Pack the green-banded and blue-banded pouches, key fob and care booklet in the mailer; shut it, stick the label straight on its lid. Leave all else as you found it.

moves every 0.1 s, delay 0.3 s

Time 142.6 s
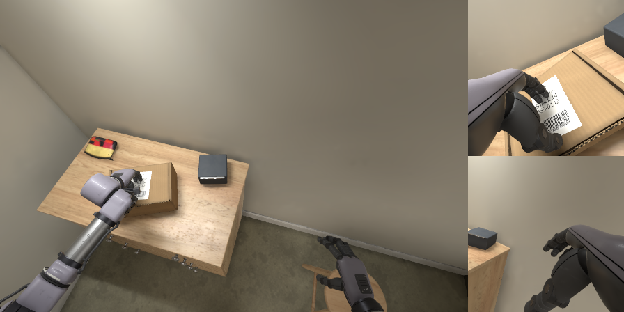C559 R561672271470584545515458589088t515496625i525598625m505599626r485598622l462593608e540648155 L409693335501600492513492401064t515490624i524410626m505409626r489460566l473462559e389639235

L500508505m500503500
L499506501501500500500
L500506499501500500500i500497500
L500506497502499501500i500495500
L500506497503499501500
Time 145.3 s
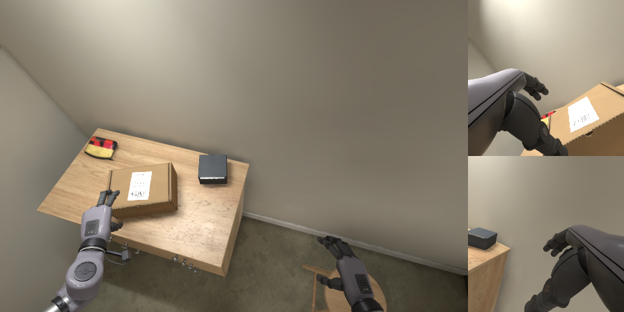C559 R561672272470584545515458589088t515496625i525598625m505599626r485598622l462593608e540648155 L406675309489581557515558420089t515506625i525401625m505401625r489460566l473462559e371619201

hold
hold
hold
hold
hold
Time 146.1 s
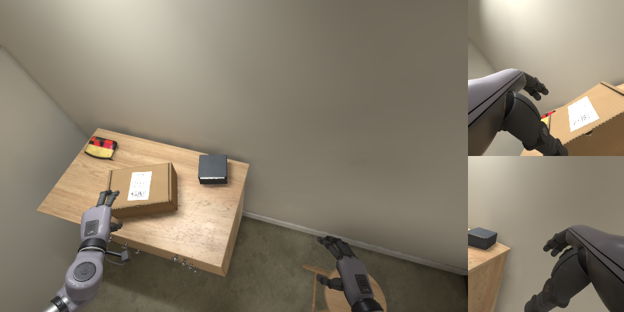C559 R561672272470584545515458589088t515496625i525598625m505599626r485598622l462593608e540648155 L406675309489582557515558420089t515506625i525401625m505401625r489460566l473462559e371619201

done
